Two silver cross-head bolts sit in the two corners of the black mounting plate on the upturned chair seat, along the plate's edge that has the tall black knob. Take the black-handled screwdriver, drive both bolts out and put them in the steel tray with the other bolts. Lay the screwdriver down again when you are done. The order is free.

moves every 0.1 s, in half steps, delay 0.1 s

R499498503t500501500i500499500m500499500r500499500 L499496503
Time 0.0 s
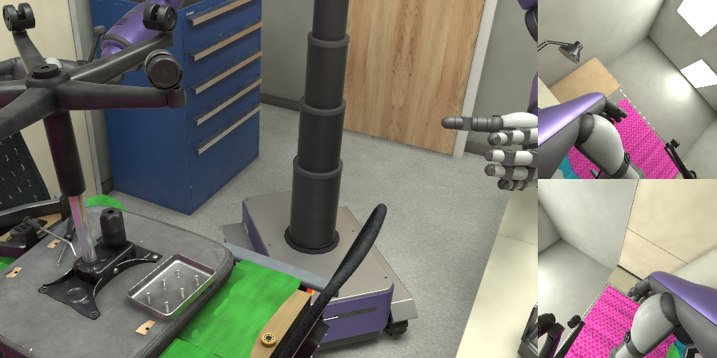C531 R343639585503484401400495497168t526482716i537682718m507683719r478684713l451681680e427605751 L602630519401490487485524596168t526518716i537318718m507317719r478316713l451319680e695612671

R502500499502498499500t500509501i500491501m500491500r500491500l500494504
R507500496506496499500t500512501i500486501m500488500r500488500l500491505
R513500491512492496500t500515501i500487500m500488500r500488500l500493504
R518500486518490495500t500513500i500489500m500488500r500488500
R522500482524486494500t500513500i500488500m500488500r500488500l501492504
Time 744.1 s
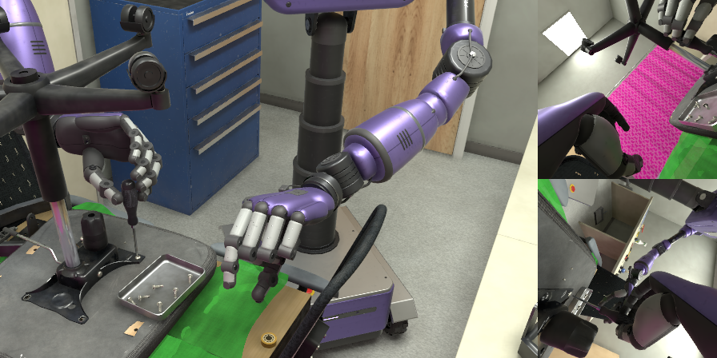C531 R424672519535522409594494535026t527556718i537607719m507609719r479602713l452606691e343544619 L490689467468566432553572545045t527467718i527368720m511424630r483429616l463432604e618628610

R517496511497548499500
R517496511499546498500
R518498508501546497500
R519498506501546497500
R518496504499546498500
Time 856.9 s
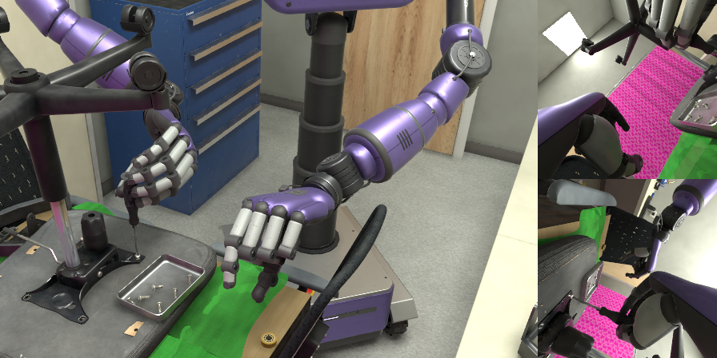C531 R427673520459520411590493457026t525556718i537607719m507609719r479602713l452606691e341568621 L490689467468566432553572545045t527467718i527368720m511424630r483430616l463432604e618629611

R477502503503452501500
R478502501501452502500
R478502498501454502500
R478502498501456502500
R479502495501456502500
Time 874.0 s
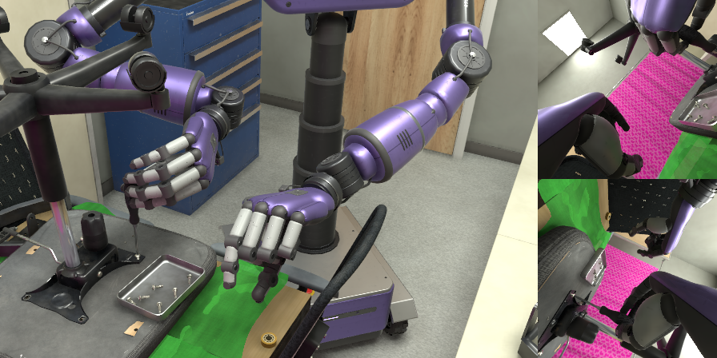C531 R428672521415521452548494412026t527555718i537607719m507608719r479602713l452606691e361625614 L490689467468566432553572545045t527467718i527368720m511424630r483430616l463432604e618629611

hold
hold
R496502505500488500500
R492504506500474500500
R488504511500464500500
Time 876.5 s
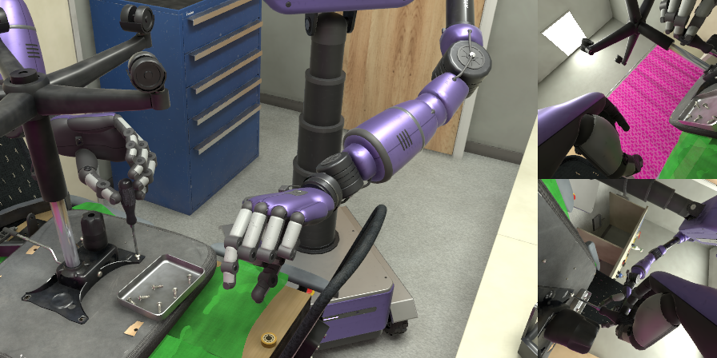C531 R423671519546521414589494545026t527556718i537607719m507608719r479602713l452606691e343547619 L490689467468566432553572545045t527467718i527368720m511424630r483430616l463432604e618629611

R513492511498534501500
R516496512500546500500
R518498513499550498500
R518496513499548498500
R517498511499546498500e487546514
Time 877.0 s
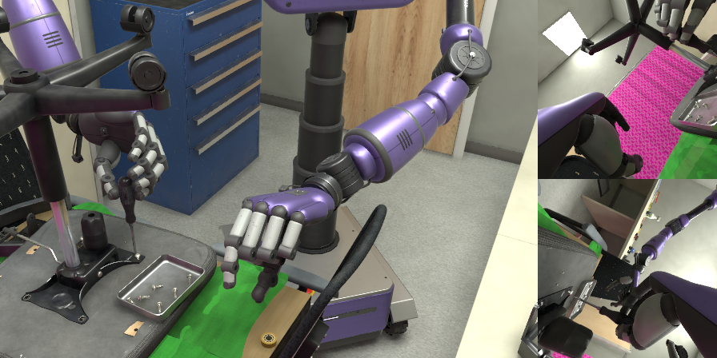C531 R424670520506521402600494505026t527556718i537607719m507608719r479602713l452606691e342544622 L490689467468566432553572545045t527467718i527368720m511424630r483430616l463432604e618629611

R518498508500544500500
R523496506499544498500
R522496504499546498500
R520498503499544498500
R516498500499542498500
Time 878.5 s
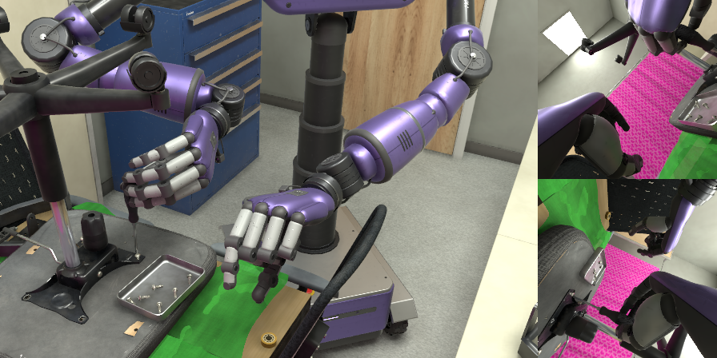C531 R428671520414522453547495412026t526555718i537607719m507608719r479602713l452606691e361623611 L491689467468566432553572545045t527467718i527368720m511424630r483430616l463432604e618629611

hold
R498498501497498499500
hold
hold
R502500504
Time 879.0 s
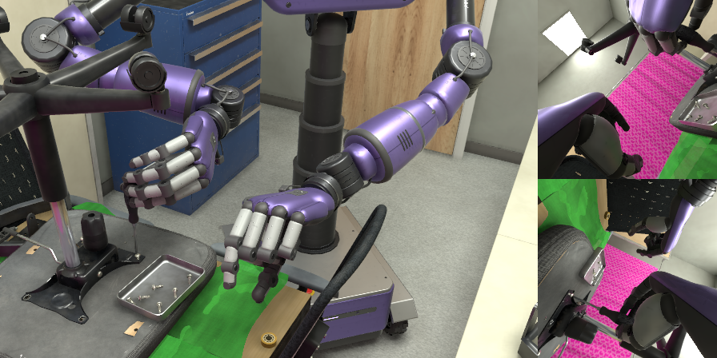C531 R428671520415521452548494412026t526555718i537607719m507608719r479602713l452606691e360622611 L490689467468566432553572545045t527467718i527368720m511424630r483430616l463432604e618629611

hold
R501504502
R501504502
hold
hold
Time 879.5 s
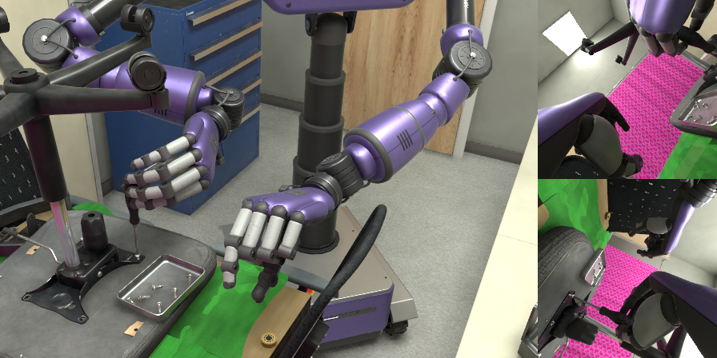C531 R428672520415521452548493412026t526555718i537607719m507608719r479602713l452606691e361623611 L490689467468566432553572545045t527467718i527368720m511424630r483430616l463432604e618629611

hold
R496502505500488500500
R493504508500474500500
R487504514500462500500
R485502515500456500500
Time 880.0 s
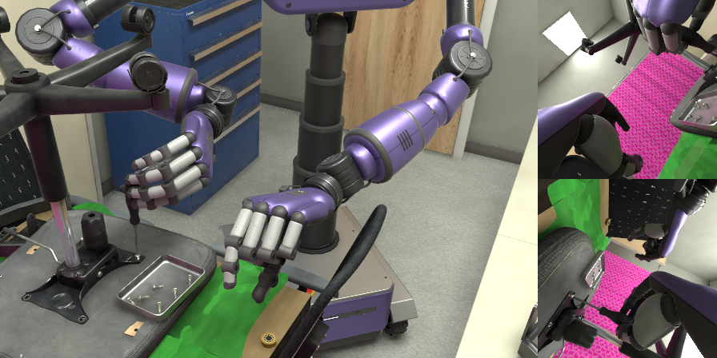C531 R428672520423520439561493421026t526555718i537607719m507608719r479602713l452606691e353611615 L490689468468566432553572545045t527467718i527368720m511424630r483430616l463432604e618629611

R484502513502456499500
R483502511502456499500
R481502510502454499500
R478502510502452499500
R477502508503450501500
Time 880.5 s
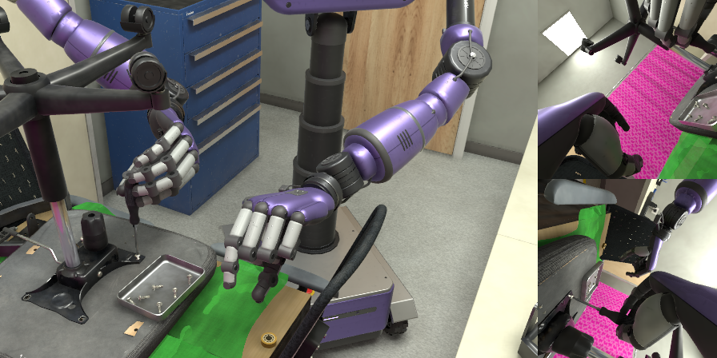C531 R427672521457520412589493455026t525555718i537606719m507608719r479602713l452606691e341573621 L490689467468566432553572545045t527467718i527368720m511424630r483430616l463432604e618629611

R477502503503450501500
R476502502503450501500
R475502500503452501500
R474502498501454502500
R478502496501454502500e506478490
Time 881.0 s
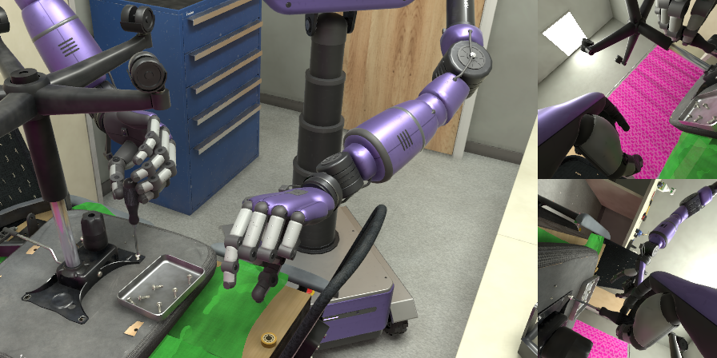C531 R425672521503520402600493502026t525555718i537606719m507608719r479602713l452606691e341549623 L490689468468566432553572545045t527467718i527368720m511424630r483430616l463432604e618629611

R479502495501454502500e506494486
R479502491501456502500
R482502492501460502500
R485502492501466502500
R488500495499476503500
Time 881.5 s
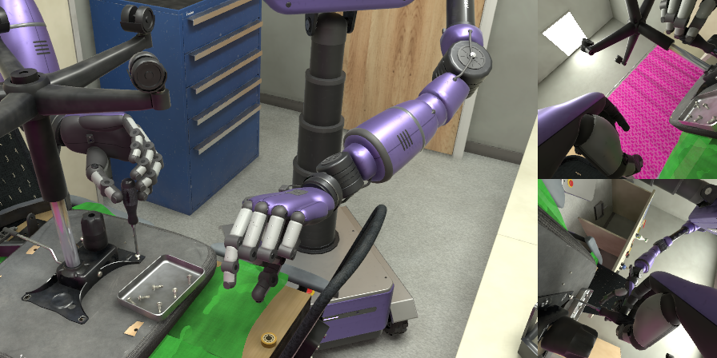C531 R423672521544521413590493543026t525555718i537606719m507608719r479602713l452606691e343548620 L490689468468566432553572545045t527467718i527368720m511424630r483430616l463432604e618629611

R494492497499490503500
R502486499501506502500
R508484502501516502500
R510486506499526503500
R514490509498540501500
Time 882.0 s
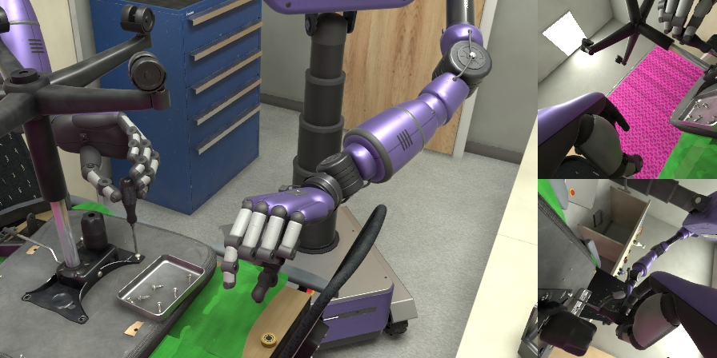C531 R423670520539522411592494539026t526555718i537607719m507608719r479602713l452606691e343544620 L490689467468566432553572545045t527467718i527368720m511424630r483430616l463432604e618629611

R517496511499548498500
R518498513499548498500
R517498511500546500500t504527492m500490496
R516498509500544500500
R520496508499544498500
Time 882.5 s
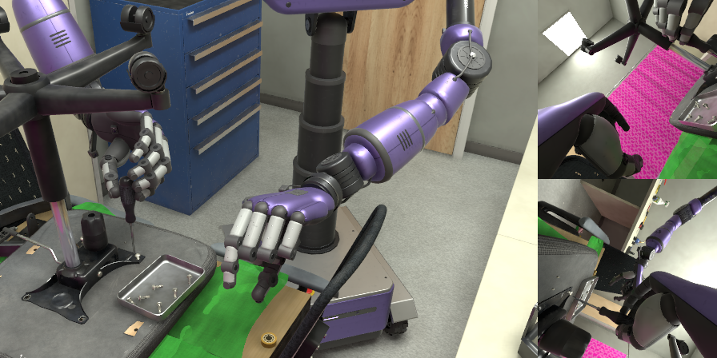C531 R424670520494522403600495493026t526555718i537607719m507608719r479602713l452606691e342547623 L490689467468566432553572545045t527467718i527368720m511424630r483430616l463432604e618629611

R522496507499544498500
R520496503499544498500
R519496501499544498500
R518498500499544498500
R517498498497544499500
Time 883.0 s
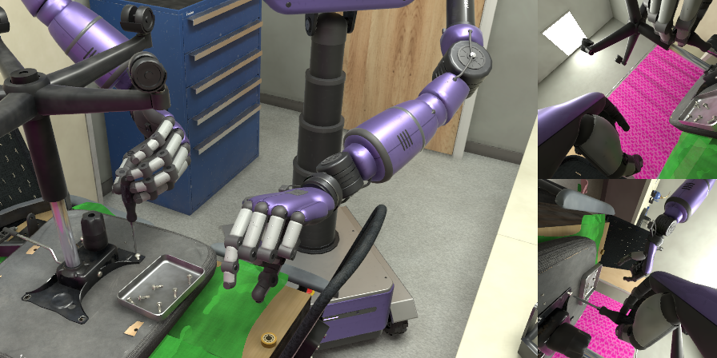C531 R426670520452523415587495450026t527555718i537607719m507608719r479602713l452606691e341572621 L490689467468566432553572545045t527467718i527368720m511424630r483430616l463432604e618629611

R516498496497542499500
R513498495497540499500
R513496495497540499500
R512498493497540499500
R512500493498538501500
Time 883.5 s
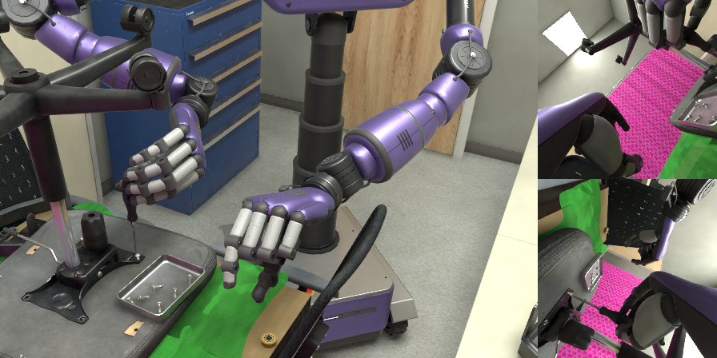C531 R427670520423523440560494420026t527555718i537607719m507608719r479602713l452606691e352608615 L490689467468566432553572545045t527467718i527368720m511424630r483430616l463432604e618629611

R509502495498532501500
R506502499496518502500
R503500501
hold
hold
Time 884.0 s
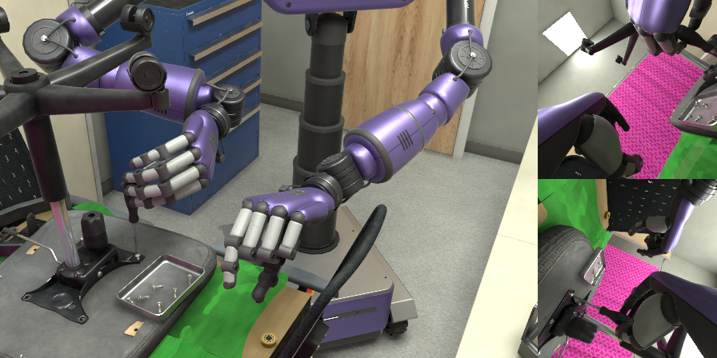C531 R428671520415522453547494412026t527555718i537607719m507608719r479602713l452606691e361623612 L490689467468566432553572545045t527467718i527368720m511424630r483430616l463432604e618629611

R499498503
hold
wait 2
R500500504
R500504504
R500506504t502527492m501491496
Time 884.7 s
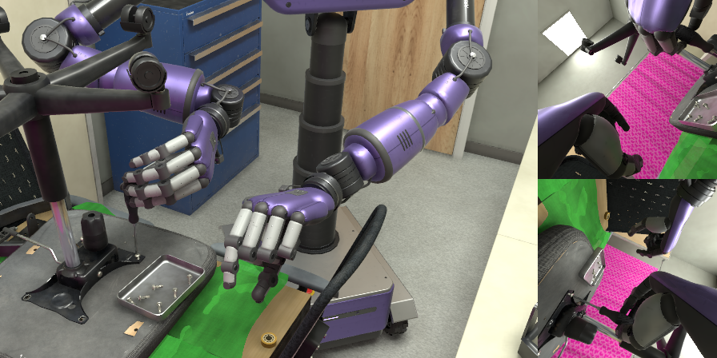C531 R428671520415522452548494412026t527555718i537607719m507608719r479602713l452606691e360623613 L490689467468566432553572545045t527467718i527368720m511424630r483430616l463432604e618629611

hold
hold
R499500503
R497500504500496500500
R495502507500484500500
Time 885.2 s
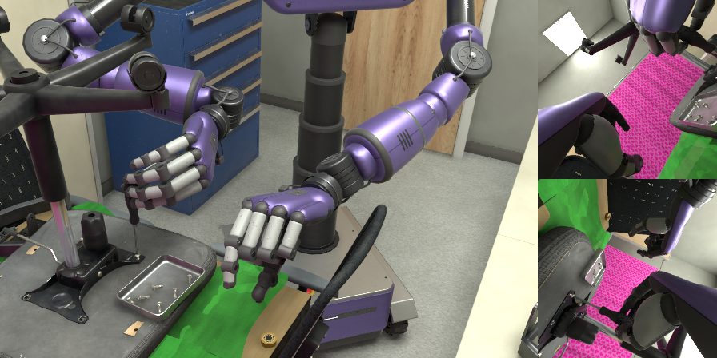C531 R428672520415522451549494413026t527555718i537607719m507608719r479602713l452606691e360623613 L490689467468566432553572545045t527467718i527368720m511424630r483430616l463432604e618629611

R491504509500470500500
R486504512500460500500
R484504513502456499500
R483502511502454499500
R482502509502454499500
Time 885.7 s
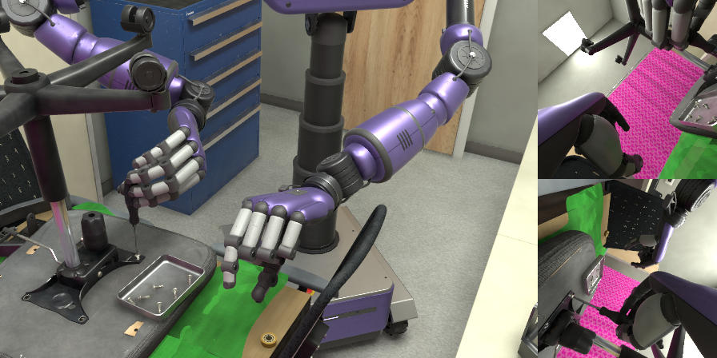C531 R427672521438521425576493435026t526555718i537606719m507608719r479602713l452606691e345593619 L490689467468566432553572545045t527467718i527368720m511424630r483430616l463432604e618629611

R480502509502454499500
R479502507503452501500
R478502505503450501500
R477502503503450501500
R476502502503452501500
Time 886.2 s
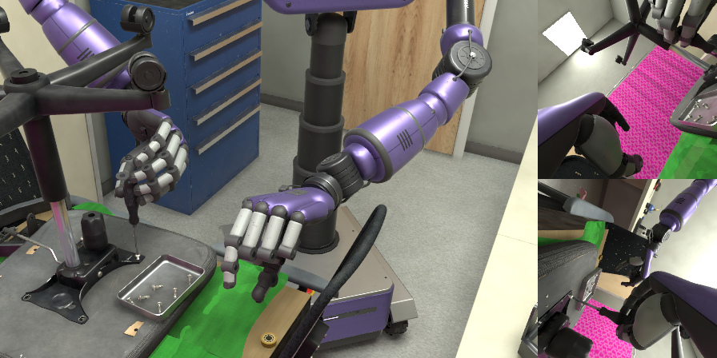C531 R426672521479521405597493477026t525555718i537606719m507608719r479602713l452606691e341557622 L490689467468566432553572545045t527467718i527368720m511424630r483430616l463432604e618629611

R475502500501454502500
R476502497501456502500
R478502493501456502500e507486487
R479502491501456502500
R482502492501456502500
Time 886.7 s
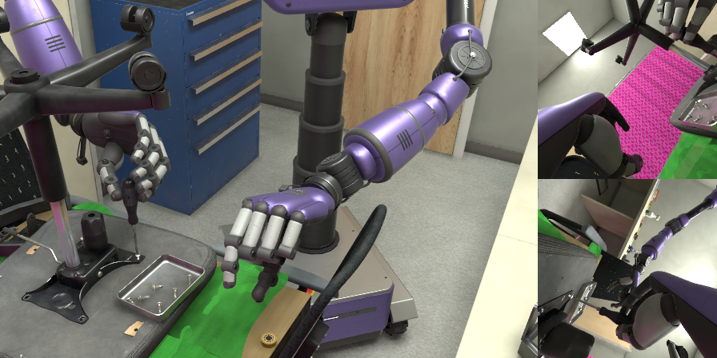C531 R424672521524521405597492523026t526555718i537606719m507608719r479602713l452606691e343545620 L490689468468566432553572545045t527467718i527368720m511424630r483430616l463432604e618629611

R483502493499460503500
R485504492499466503500
R490498494501480502500
R496488497
R504484503499510503500
